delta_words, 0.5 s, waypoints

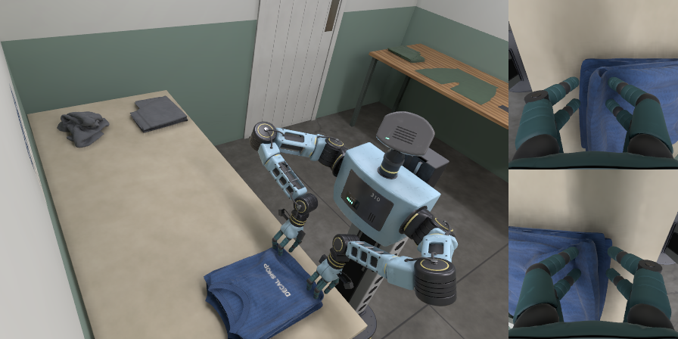R 239 1084 850, -21 97 -14, 80 25 55, 39, tips 18 -28 131, 19 28 131, -19 27 131, -19 -27 131. L 353 1084 682, -21 97 -14, -80 -25 -54, 39, tips 19 28 131, 19 -27 131, -19 -28 131, -19 27 131. Base. Camera 1148, 7 64 77, 99 -12 0

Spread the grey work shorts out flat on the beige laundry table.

R right 11 up 29 away 8 tipaway 5 tipright 7 open 4t500498500i500503500m500503500r500497500 L right 11 up 29 away 7 tipaway 5 tipright 7 open 5t500502500i500497500m500497500r500503500 B500500500
